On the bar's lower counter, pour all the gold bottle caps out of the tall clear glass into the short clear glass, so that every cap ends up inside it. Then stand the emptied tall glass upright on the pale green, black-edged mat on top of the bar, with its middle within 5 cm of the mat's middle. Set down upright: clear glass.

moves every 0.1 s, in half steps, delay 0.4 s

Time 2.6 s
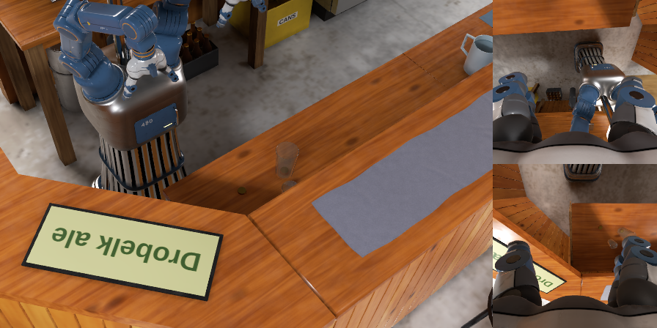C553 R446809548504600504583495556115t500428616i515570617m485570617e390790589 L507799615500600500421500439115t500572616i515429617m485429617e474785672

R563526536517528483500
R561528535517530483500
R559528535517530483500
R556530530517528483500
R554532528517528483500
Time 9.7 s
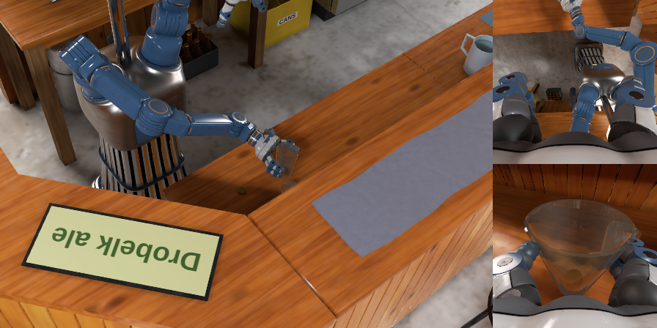C553 R551921571583521448446500416089t500443616i515555618m485555618e439877577 L507799615500600500421500439115t500572616i515429617m485429617e474785672

Rt500502499i500499499m500499499
Rt500508498i500494499m500495499
Rt500514496i500489497m500490497
R500492502t500515496i500487497m500488497
R500480500t500517496i500484497m500485497
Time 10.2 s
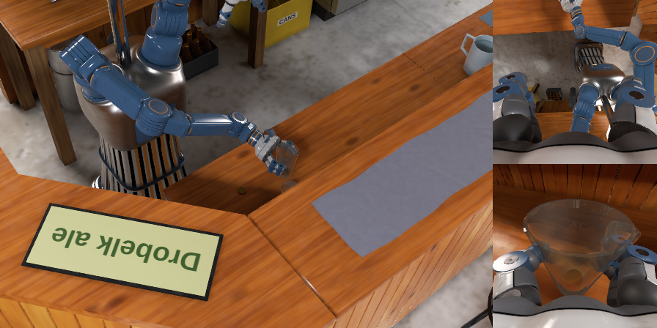C553 R551921571582521448446500416062t500457617i515542618m485541618e439877577 L507799615500600500421500439115t500572616i515429617m485429617e474785672

R502468500504498499500
R502462500515496497500
R502462500525494496500
R504464499533494496500
R506470501535492496500
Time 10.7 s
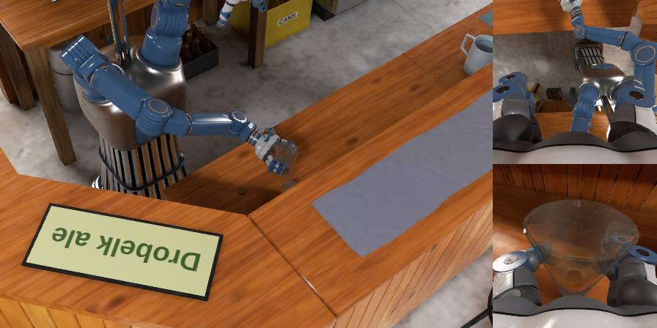C553 R551920571583522448446500416060t500458615i515542617m484541617e439876576 L507799615500600500421500439115t500572616i515429617m485429617e474785672

R506474499536492494500
R506480501538492495500
R504484499538492495500
R507488497536492492500
R507492497536494492500e486516489
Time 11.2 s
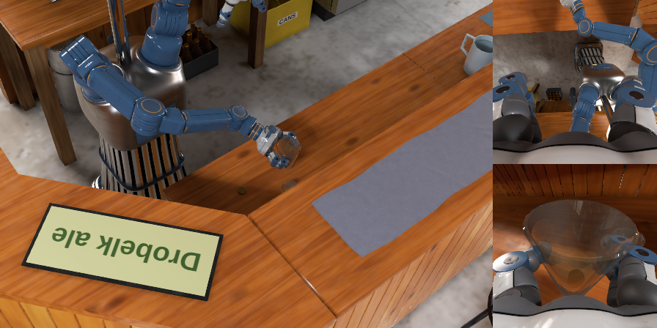C553 R552911571586530458451522415060t500458615i515541617m484541617e435870571 L507799615500600500421500439115t500572616i515429617m485429617e474785672

R505494497538494493500
R505496495536494492500
R505500495536494490500
R503504494536494490500
R502506490536494490500
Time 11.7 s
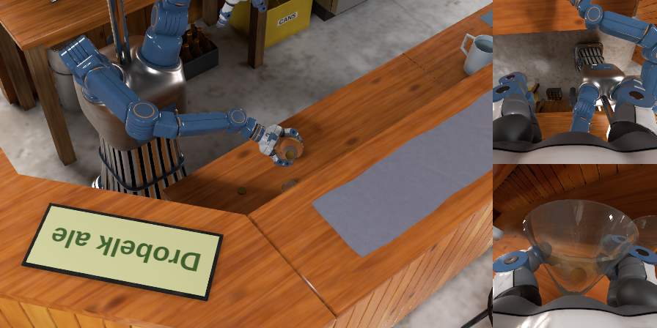C553 R554907570590536476459553426060t500458615i515541617m484541617e431871567 L507799615500600500421500439115t500572616i515429617m485429617e474785672

R502506490536494490500
R500508490532496492500
R500508490528498491500
R499508492523498494500
R499504494515498497500
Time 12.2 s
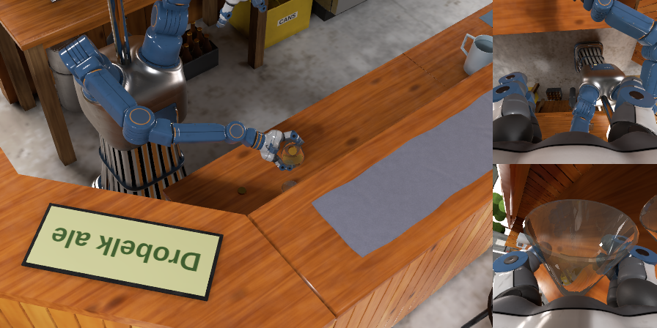C553 R556908568594533494469579447060t500459615i515541617m485541617e429875565 L507799615500600500421500439115t500572616i515429617m485429617e474785672

R498500498509500497500
R498500500
hold
hold
R498500498504500499500
